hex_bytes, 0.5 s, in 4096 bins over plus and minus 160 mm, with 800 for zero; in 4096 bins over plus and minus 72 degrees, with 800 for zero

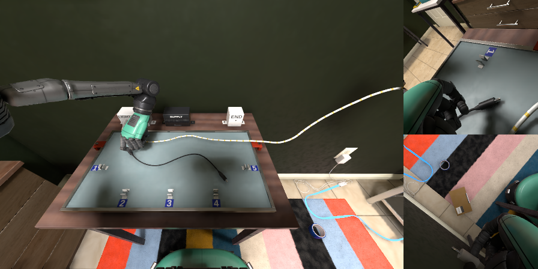R 581 190 366, -3 67 74, 3 74 -67, 0, tips 18 35 106, 19 57 107, 6 45 63, -10 43 56, -22 41 51. L -241 403 329, 0 100 -1, 47 1 88, 21, tips 17 -22 106, 17 -72 107, 7 -44 74, -10 -40 66, -22 -39 59. Base. Head 0 35. Camera 431, 0 72 69, 100 0 0

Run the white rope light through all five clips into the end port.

800800800800800800FF1800800800800800800800800800800800800800800800619ADD7B6804807473C81800800800800800800800800800800800800800800800800800800800800
